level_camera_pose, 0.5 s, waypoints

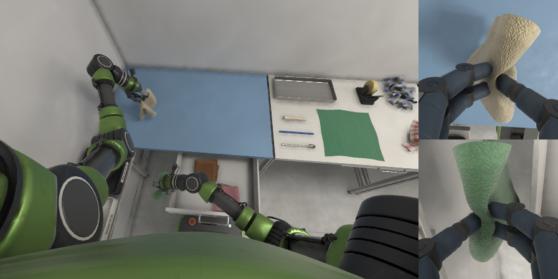R -213 856 186, -46 88 5, 88 47 -7, 4, tips 0 -14 145, 12 7 145, -12 7 145. L -344 723 596, 2 98 17, 100 0 -9, 1, tips 0 15 144, 12 -4 146, -12 -3 145. Base. Head 6 63. Camera 1692, 0 89 45, 100 0 0
R447714297454588505588547493004t500500500i500500500m500500500 L414681399502598517600500491001t500500500i500500500m500500500 B500500500 E500500

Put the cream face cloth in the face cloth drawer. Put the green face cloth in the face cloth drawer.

R485739293439579506578562493000t500531481i500478489m500478489 L414681399502598517600500491000t500471484i500523487m500522488 E501500
